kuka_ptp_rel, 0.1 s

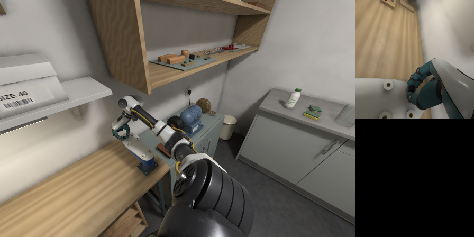R joints 33 45 84 70 -92 -44, 507 -435 1025, -1 0 -100, 70 72 -1, 13, tips 14 29 124, 24 56 126, 7 59 126, -10 40 66, -22 39 60. Torso joints 417. Base. Camera 29 -85 1535, 31 -74 -60, -92 -39 1

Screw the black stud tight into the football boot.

PTP_REL {A1 -3.33, A2 0.04, A3 4.51, A4 -6.39, A5 3.18, A6 12.15}
GRIP(0.0)
SET_thumb({thumb_x 0.6, thumb_y 4.9, thumb_z -1.6})
SET_index({index_x -0.4, index_y -2.3, index_z -1.1})
SET_middle({middle_x -0.1, middle_y -2.5, middle_z -1.2})
SET_ring({ring_x 0.0, ring_y 0.0, ring_z -1.5})
SET_little({little_x 0.4, little_y 0.5, little_z -1.0})
